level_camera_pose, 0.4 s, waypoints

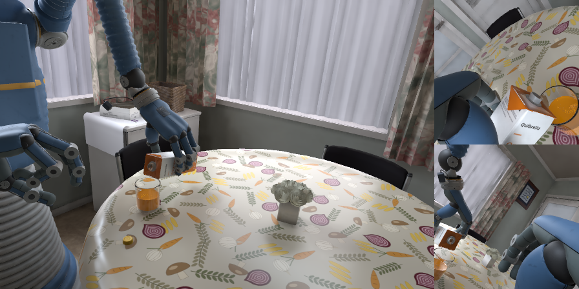R -328 327 585, 56 79 26, 71 -62 33, 45, tips 26 39 198, 42 110 200, 11 110 199, -18 64 107. L -134 420 940, 11 98 16, -84 0 54, 60, tips 28 -30 198, 37 -116 200, 7 -115 200, -22 -113 193. Camera 1282, 2 34 94, 100 -6 0
R418582396556579526571438533045t500500500i500500500m500500500r500500500 L466605485511598516416500554060t500500500i500500500m500500500r500500500

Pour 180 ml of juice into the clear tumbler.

R418582396556579526571438533046 L466605485511598517416500554045t501460491i500525494m500513496r501504499
